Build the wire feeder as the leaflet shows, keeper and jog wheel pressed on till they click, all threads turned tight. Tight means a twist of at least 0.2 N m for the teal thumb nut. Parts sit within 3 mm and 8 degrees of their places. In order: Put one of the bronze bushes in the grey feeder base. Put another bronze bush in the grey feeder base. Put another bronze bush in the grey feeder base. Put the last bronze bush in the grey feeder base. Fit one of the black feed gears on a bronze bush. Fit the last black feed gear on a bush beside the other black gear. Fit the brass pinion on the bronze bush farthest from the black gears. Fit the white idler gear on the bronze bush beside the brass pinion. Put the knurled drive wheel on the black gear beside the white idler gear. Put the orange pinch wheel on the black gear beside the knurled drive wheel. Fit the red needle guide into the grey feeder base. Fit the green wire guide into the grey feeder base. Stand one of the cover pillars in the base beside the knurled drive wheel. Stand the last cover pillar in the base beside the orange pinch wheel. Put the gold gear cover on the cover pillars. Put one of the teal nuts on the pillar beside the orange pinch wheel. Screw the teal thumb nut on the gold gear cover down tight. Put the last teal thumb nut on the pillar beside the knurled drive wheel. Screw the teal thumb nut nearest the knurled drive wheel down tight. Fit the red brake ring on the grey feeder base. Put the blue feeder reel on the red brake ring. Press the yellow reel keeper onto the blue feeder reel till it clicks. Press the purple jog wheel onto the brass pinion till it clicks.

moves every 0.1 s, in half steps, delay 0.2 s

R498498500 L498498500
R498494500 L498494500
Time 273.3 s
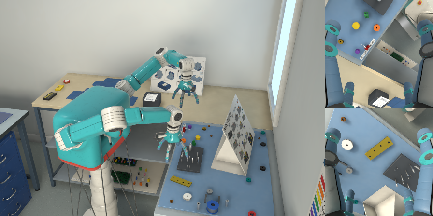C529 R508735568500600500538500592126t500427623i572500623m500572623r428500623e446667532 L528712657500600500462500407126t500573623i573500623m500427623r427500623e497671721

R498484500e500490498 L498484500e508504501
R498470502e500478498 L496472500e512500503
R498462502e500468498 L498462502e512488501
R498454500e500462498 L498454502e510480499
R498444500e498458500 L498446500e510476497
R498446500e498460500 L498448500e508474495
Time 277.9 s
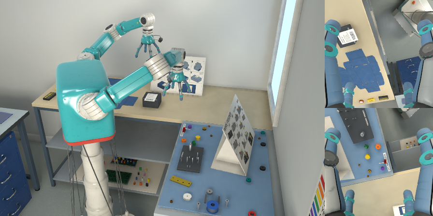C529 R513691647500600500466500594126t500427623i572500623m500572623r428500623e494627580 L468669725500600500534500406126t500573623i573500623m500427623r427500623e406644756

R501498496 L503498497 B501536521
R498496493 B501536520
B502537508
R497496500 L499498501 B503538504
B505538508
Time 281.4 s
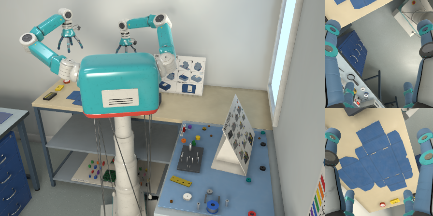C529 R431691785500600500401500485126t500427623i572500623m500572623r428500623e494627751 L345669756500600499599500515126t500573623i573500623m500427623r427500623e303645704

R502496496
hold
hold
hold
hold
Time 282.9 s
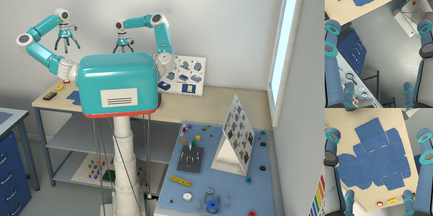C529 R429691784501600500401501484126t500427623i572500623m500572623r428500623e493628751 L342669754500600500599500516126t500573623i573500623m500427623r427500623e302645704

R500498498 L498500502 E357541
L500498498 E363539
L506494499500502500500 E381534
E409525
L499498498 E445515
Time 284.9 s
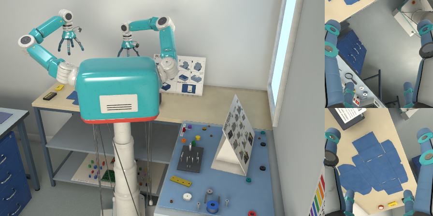C529 R441690763500600501400500492126t500427623i572500623m500572623r428500623e502627727 L352668741500600500600500508126t500573623i573500623m500427623r427500623e308645694

L497500506 B480499485
L497494486 B469499479
B459500470
L505490480 B451501464
R504498498 B443501460
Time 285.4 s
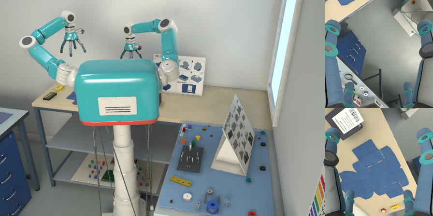C529 R444692755500600500400500496126t500427623i572500623m500572623r428500623e506627710 L355669735500600499600500505126t500573623i573500623m500427623r427500623e310644685

B438501456
B436502454
B437501454
B439500457
L498498499 B444500457
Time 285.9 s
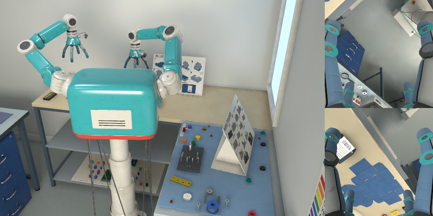C529 R456691720500600500400500506126t500427623i572500623m500572623r428500623e512627670 L365669710500600499600500495126t500573623i573500623m500427623r427500623e315645665

B452500459
B461500463
B472500470
R497498501 B483499476
hold
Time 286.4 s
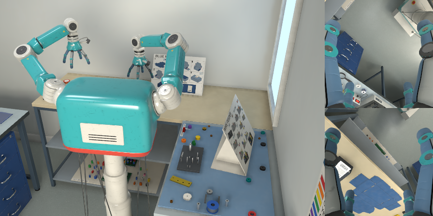C529 R463691692500600500401500514126t500427623i572500623m500572623r428500623e514627641 L372668689500600500599500486126t500573623i573500623m500427623r427500623e318645652

R500500504 L501500503
hold
hold
hold
hold
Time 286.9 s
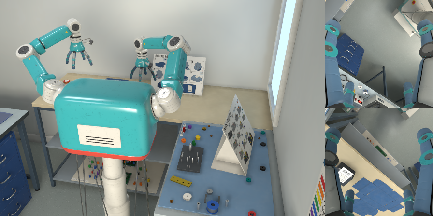C529 R466691689500600500402500518126t500427623i572500623m500572623r428500623e516627636 L375669689500600499598500483126t500573623i573500623m500427623r427500623e320645653

hold
hold
hold
hold
Re505508503 B500500500
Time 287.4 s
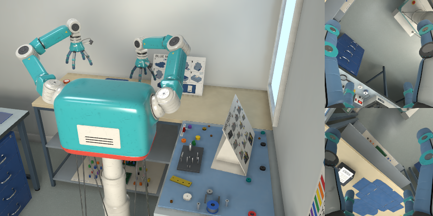C529 R466691689500600500402500518126t500427623i572500623m500572623r428500623e516627636 L375669689500600500598500483126t500573623i573500623m500427623r427500623e320645654

Re514526511
Re523542516
Re522548518
R499498497e518550517
R498496496e512552519
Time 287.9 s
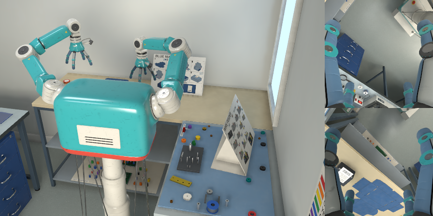C529 R466691689500600500402500518126t500427623i572500623m500572623r428500623e520635639 L375669689500600500598500483126t500573623i573500623m500427623r427500623e320645654

Re508552519
Re507554516
Re502558515
Re499556513
Re497548510
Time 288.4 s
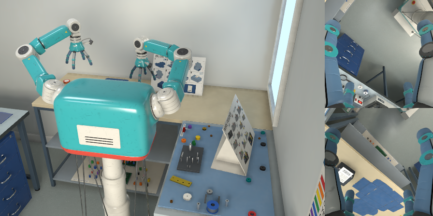C529 R466691689500600500402500518126t500427623i572500623m500572623r428500623e522650644 L375669689500600500598500483126t500573623i573500623m500427623r427500623e320645654

Re496536507
hold
hold
hold
hold
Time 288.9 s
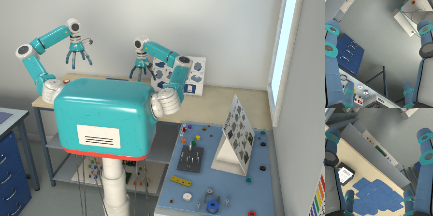C529 R466691688500600500402500518126t500427623i572500623m500572623r428500623e521657645 L375669689500600500598500483126t500573623i573500623m500427623r427500623e320644653

R511498490500492500500e519492492
R526500480500484500500e536482487
R539502470500478500500e553476478
R550504460500474500500e562484474
R563506449500474500500e576500466
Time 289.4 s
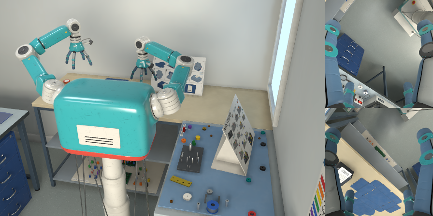C529 R471692685500600500400500508126t500427623i572500623m500572623r428500623e528654643 L375669689500600500598500483126t500573623i573500623m500427623r427500623e320645653

R575508440500478500500
R582508437
R585508436497500501500
R583508435497510501500
R583508435498516499500
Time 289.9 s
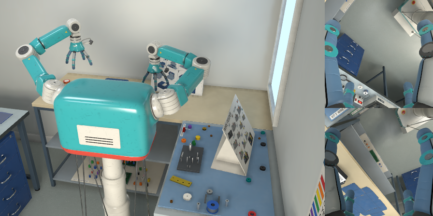C529 R490694672500600501400500493126t500427623i572500623m500572623r428500623e551655630 L375669689500600500598500483126t500573623i573500623m500427623r427500623e320645654

R584508434498518499500
R586510435500518500500
R585510436500518500500
R583508435498518499500
R583508435498520499500
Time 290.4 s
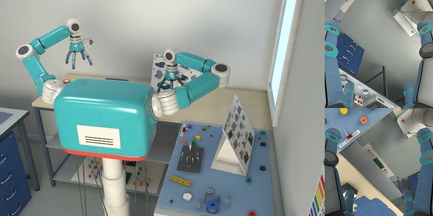C529 R515698653500600501400500510126t500427623i572500623m500572623r428500623e571655606 L375668689500600500598500483126t500573623i573500623m500427623r427500623e320645654

R583508435500522500500
R583508435500522500500
R583506435500522500500
R584506434498524499500
R584508434498524499500
